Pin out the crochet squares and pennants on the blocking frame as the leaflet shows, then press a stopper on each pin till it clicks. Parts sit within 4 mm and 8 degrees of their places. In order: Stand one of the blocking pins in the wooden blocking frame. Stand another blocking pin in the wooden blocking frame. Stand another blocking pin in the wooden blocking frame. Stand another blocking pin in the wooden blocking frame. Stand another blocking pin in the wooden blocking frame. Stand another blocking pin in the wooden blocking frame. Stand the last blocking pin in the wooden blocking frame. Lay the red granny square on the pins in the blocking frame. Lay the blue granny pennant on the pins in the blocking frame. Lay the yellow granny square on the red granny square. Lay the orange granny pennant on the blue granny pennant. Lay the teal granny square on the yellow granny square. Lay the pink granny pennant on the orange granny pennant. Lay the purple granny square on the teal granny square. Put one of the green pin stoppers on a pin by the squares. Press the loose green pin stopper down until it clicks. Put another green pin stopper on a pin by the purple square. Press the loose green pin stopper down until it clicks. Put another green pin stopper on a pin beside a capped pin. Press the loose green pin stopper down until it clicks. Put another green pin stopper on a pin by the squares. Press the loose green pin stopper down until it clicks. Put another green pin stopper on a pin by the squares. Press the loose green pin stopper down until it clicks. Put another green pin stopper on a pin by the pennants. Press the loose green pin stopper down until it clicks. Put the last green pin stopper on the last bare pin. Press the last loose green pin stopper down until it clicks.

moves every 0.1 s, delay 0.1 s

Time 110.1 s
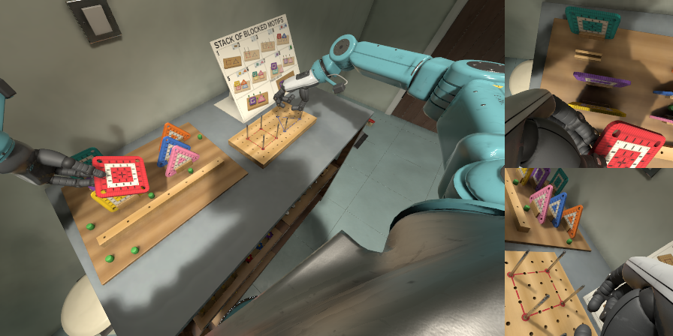C552 R531599390488599502403488521009t518530607i518564607m507543574e593545324 L418584309579558520559420498000t515461624i523446625m507447625e389560230 E467552

L515512488500487485500i499507497m499510494
L515512488501487485500
L516511488501488485500
L516511487500488486500
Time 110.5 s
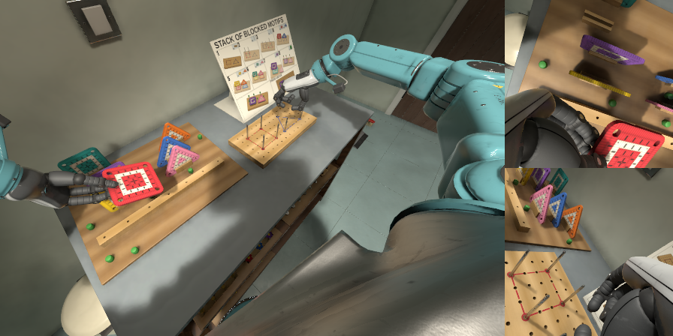C552 R531599390488599502403488521009t518530607i518564607m507543574e593545324 L425588305585540536540409507000t516461624i524446625m507447625e389570220 E467552

L514510488500489487500
L511508491500491489500
L508505494500494493500
L505503497500497496500
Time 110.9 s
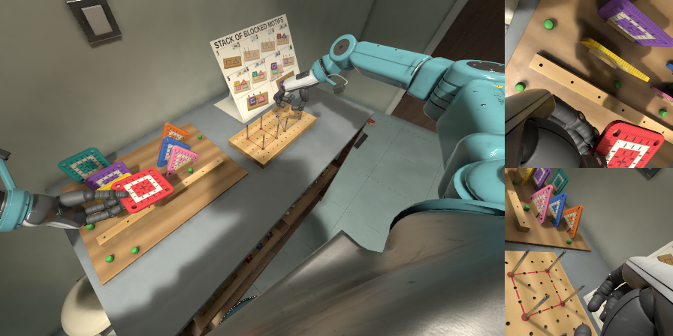C552 R531599390488599502403488521009t518530607i518564607m507543574e593545324 L431591300584524549521403511000t516461624i524446625m507447625e390577210 E467552

hold
hold
hold
B500498500
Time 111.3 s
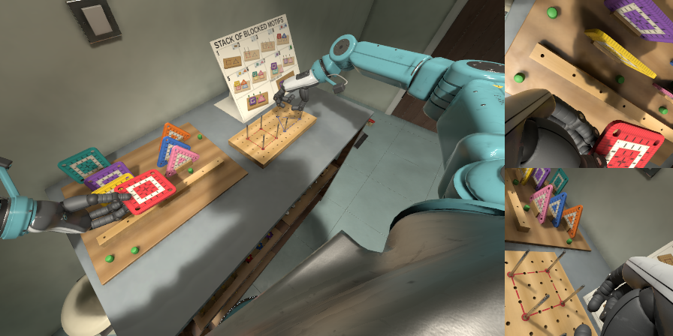C552 R531599390488599502403488521009t518530607i518564607m507543574e593545324 L432592300583521552517402512000t516461624i524446625m507447625e390579208 E467552

B502491500
B504482500
L501500502 B506472501
B508463501
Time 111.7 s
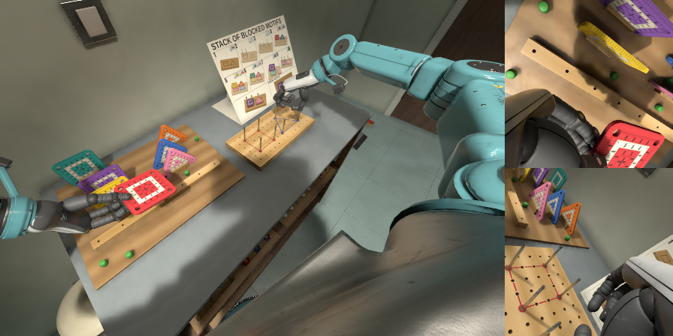C552 R531599390488599502403488521009t518530607i518564607m507543574e592545323 L432592300583521552517402512000t516461624i524446625m507447625e390579208 E467552

B510455501
B512448500
B513442501
B514438501
